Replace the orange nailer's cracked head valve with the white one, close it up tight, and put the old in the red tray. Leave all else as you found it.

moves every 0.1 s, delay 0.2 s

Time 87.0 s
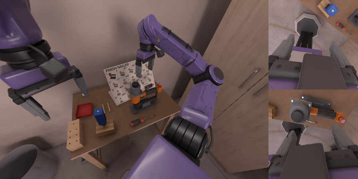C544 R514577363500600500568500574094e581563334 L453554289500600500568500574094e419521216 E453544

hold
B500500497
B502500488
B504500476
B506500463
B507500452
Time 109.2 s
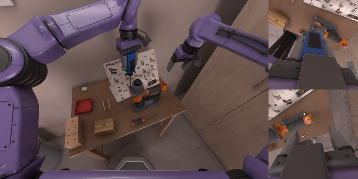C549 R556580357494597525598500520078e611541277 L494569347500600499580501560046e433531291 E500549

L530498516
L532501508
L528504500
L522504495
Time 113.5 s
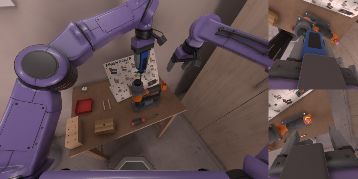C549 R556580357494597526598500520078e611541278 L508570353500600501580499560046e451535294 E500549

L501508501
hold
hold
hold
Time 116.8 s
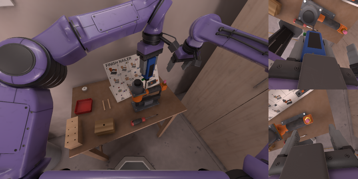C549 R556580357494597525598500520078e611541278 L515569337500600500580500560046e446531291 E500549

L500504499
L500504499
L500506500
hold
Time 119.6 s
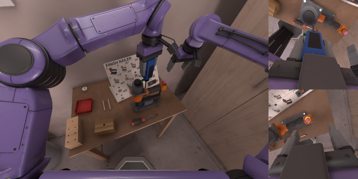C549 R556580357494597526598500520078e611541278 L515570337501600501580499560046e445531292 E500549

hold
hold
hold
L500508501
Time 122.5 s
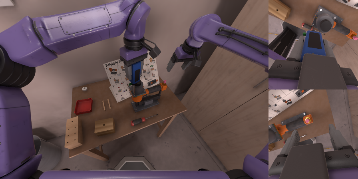C549 R556581357494597525598500520078e611541278 L499571331500600500580500560046e427529289 E500549

L500507500
hold
hold
hold
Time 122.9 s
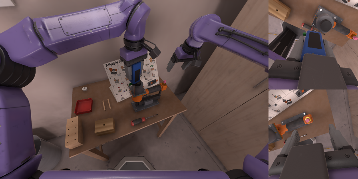C549 R556580357494597526598500520078e611541278 L499571331500600501580499560046e427530290 E500549

hold
L500507501
hold
L500508501
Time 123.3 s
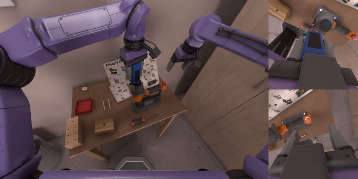C549 R556580357494597526598500520078e611541278 L499571331500600501580499560046e427530290 E500549

hold
hold
L500508501
L500508501
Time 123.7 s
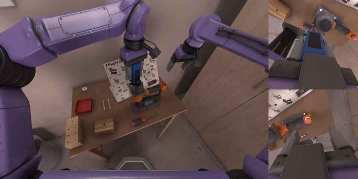C549 R556580357494597526598500520078e611541278 L499571331500600501580499560046e427530290 E500549

hold
L500508501
hold
L500508501
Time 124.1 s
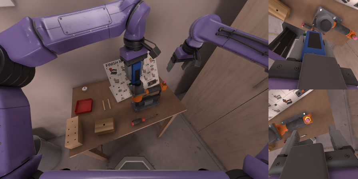C549 R556580357494597526598500520078e611541278 L499571331500600501580499560046e427530290 E500549

hold
L500508501
hold
L500508501
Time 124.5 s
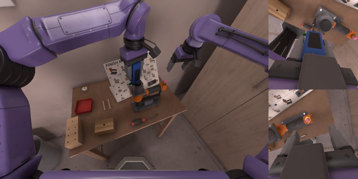C549 R556580357494597526598500520078e611541278 L499571331500600501580499560046e427529290 E500549

hold
L500508501
hold
L500508501
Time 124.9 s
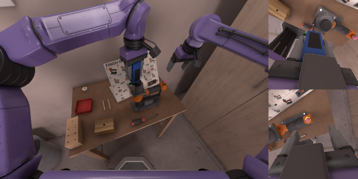C549 R556580357494597526598500520078e611541278 L499570331500600501580499560046e427529290 E500549

hold
hold
hold
hold
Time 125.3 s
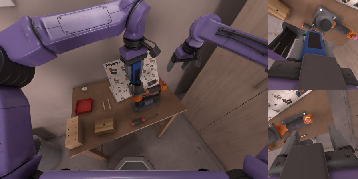C549 R556580357494597526598500520078e611541278 L499570331500600501580499560046e427529290 E500549

L500508501
hold
hold
R499501501 L500507501
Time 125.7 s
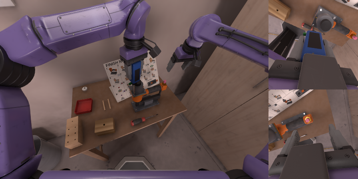C549 R556580357494597526598500520078e611541278 L499570331500600501580499560046e427529290 E500549

R492500497502498500500 L500503501
R483500491504496501500 L499497501
R469499483508493503500 L492494500
R458499475510491504500e508502492 L484492499
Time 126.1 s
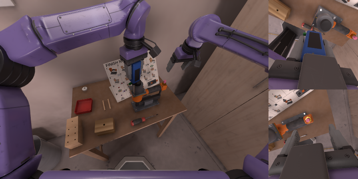C549 R555580356494596526598500521078e611541278 L499570331500600501580500560046e427529289 E500549

R448498468513490505500e507502492 L472492497
R443497465514489505500e505501494 L463495497
R441497464515488505500e502498496 L459503499
R441498464514488505500e498495499 L459510502
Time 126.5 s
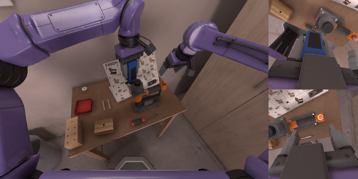C549 R542580348487592537595501531078e613541275 L494568330500600500580500560046e424528288 E500549

R441498465514487506500e494493502 L465514504
R440498467514488506500e490491505 L473512504
R440497471516489508500e487491508 L484507501
R442497474517490509507e484491510 L492503500
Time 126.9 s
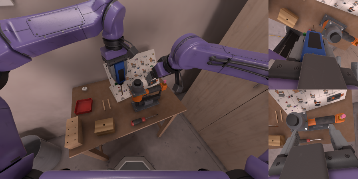C549 R523579336476584549590500543078e613540274 L481571331500600500580500560046e413530285 E500549

R443496478518491511500e482491512
R444496482518492512500e478491514
R446495485518492512500e475491516
R449495486517493511505e473493518
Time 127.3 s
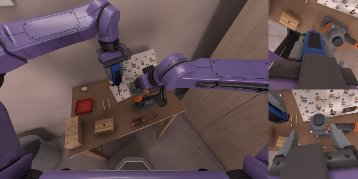C549 R504578328463571560585500553085e607536277 L478573331500600500580500560046e410531284 E500549

R458496488514494509500
R468497491510496507500
R482498495506497505500 L501499499
hold
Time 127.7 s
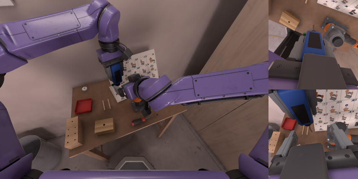C549 R488577323451554568581499559090e599533282 L478573331500600500580500560046e410531284 E500549

R498500499
hold
hold
hold
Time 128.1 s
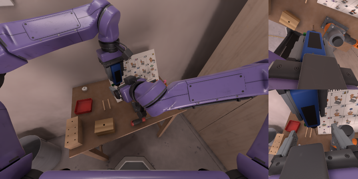C549 R485576322448550569580500560090e596533284 L478573331500600500580500560046e410531284 E500549

R496505507
R492510515
R487516523500499501500
R484518527
R484518526
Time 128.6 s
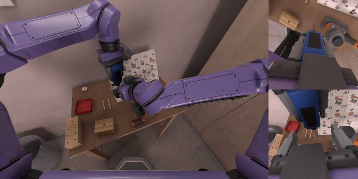C549 R483578325448550569580500560090e595534286 L478573331500600500580500560046e410531284 E500549

R487515522501500500500
R491509514
R496504506
hold
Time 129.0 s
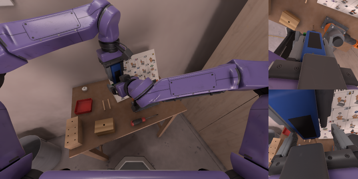C549 R478584333447549569579500561090e590538291 L478573331500600500580500560046e410531284 E500549

hold
hold
R500500500500500500466
hold
hold
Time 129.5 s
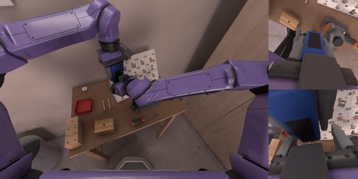C549 R478584334447549569579500561090e588538292 L478573331500600500580500560046e410531284 E500549

hold
hold
hold
R500500499500500500522
hold
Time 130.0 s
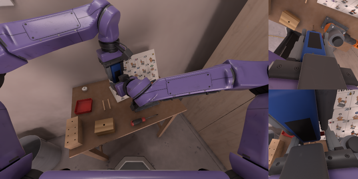C549 R478584334447549569579500561056e588538292 L478573331500600500580500560046e410531284 E500549

hold
hold
R503497496
R508492490
R517486481
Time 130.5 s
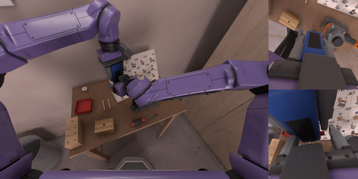C549 R478585334447549569579500561078e588538292 L478573331500600500580500560046e410531284 E500549

R527479473499501500500e528492478
R536479473496503497500 L499500500500499500500
R542484481491507494500 L497502502500496500500
R540492493488509492500 L493506506500491500500
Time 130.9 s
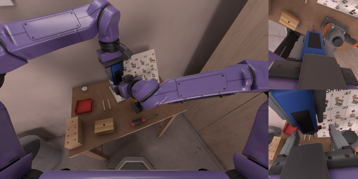C549 R484580328447549569580500560078e593536288 L478573331500600500580500560046e410531284 E500549

R531498500488509493500 L489510511500485500500
R522501505490507494500 L486514514500481500500
R518502506492506495500 L484516516500478500500
R515502505493506495500 L484517516500477500500
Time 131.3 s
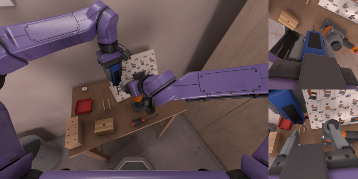C549 R496577325457561567585501553078e601533280 L476575333500600500573500569046e409532285 E500549

R513501504493505496500 L484517516500477500500
R511501504492505496500 L484516514500477500500
R508502504492504496500 L484515510500477500500
R506503505492504496500e495500504 L484516497500477500500
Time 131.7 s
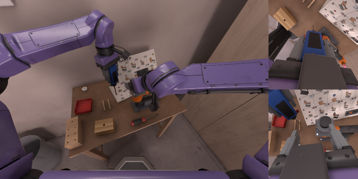C549 R501578327465568564588500548078e602532278 L471581339500600500553500585046e407535285 E500549

R504503504492503496500 L483517477501477500500
R504503504491503497500 L482518458501477500500
R503502503491503497500 L482517445500477500500
R502503503491503497500 L483516439499477500500
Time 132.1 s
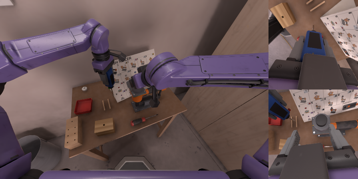C549 R503579329470575559590501544078e601531278 L465587336500600500528500596046e402539284 E500549

R502503504492503497500 L483516437499477500500
R503504505492503497500 L484516439499477500500
R502504505491503497500 L485516441499478500500
R502504505491503497500 L487513449499481500500
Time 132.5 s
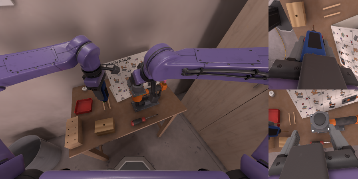C549 R504579330475582552591502541078e599531280 L460593318500600501502499600046e389543276 E500549

R501503505491503497500 L490510459499485501500
R501504505492503497500 L493506473499491501500
R501504506492503497500
R501504506492503497500 L499500495500498500500
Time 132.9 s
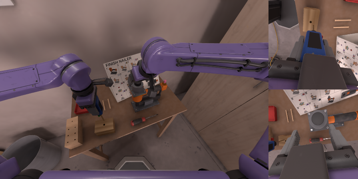C549 R504581332480587544593503538078e596530282 L456598302500600501481499598046e380548267 E500549

R500504506491503497500
R500504506491503497500
R500504505491503497500
R500503505492503497508
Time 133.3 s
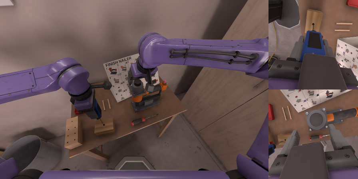C549 R504582334484592536594503534078e592529284 L455598299500600500478500598046e379549265 E500549

R500503505492503497500e488502509
R500503506492503497500
R500504506491503497500
R500503506491503497500
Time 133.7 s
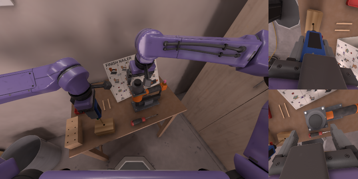C549 R504583336489596527595502531086e587529286 L455598299500600500478500598046e379549265 E500549

R500503506491503497500
R500503505492503497500
R501503505492503497500
R500503505493503497500
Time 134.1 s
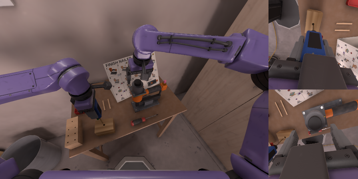C549 R504585338493598518596502527086e583530289 L455599299500600500479500598046e379549265 E500549

R500503505493503497500
R500503505493503498500
R501503504494502498500
R500502503494502498500
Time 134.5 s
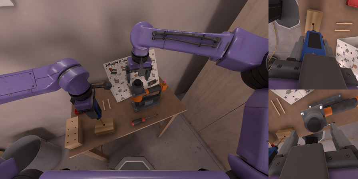C549 R504586340497600509597501524086e578531291 L455598299500600500479500598046e379549265 E500549

R500501503
R500501502496501499500
R500501502497501499500
R501501501497501499500
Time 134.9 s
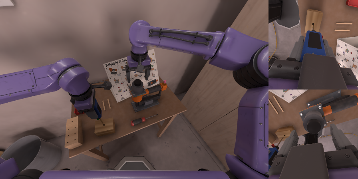C549 R504587341499600503598500522086e574531292 L455598299500600500479500598046e379549265 E500549

hold
hold
R500500500
hold
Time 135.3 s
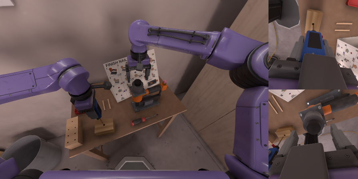C549 R504587341500600500598500521086e573532293 L455598299500600500479500598046e379549265 E500549

hold
R501510500e503506503 L501505499
R501522500e504510506 L501511499
R501536501e506515509 L501516499
R501543501e505516510 L501517500
R501540501e504515509 L500520500
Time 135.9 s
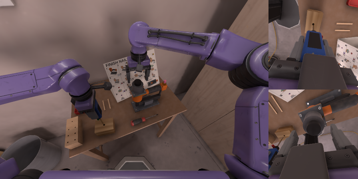C549 R504589342500600500598500521086e573533294 L456600299500600500478500598046e379549265 E500549

R500532500e503512506 L500524500
R500518499e502508504 L500530499
R500509499 L500534499
L500531499
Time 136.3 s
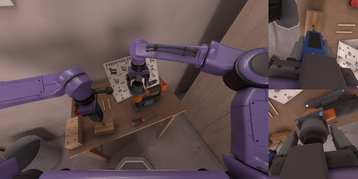C549 R504602342500600500598500521086e574538296 L456607299500600500478500598046e378552266 E500549

L500524499
L500513499
hold
hold
